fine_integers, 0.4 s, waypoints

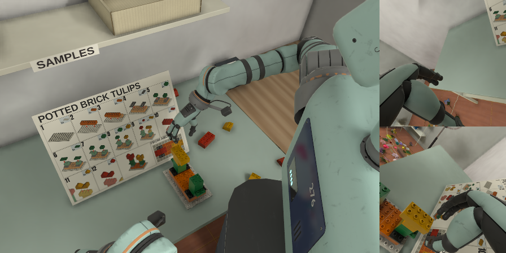R 309 -323 923, 1 3 -100, 80 60 3, 40, tips 13 13 104, 20 65 105, 5 66 105. L 386 122 1053, 0 0 -100, -100 0 0, 81, tips 13 10 103, 18 -89 104, 3 -90 105. Base. Camera 226 253 1630, 7 -66 -75, -99 -16 4
30862,-32272,92304,14080,28071,456,4035,1261,1280,10428,1959,6547,10522,502,6603,10541,38601,12242,105344,22198,-22206,-35,8060,1278,1033,10332,1778,-8903,10426,344,-8952,10525,0,0,0

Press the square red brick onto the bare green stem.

29774,-46539,92000,18889,25075,286,4489,1264,1077,10426,1956,6781,10520,500,6792,10525,38593,12196,105322,22198,-22202,-46,8060,1278,1033,10331,1778,-8903,10426,344,-8952,10525,2,3,1
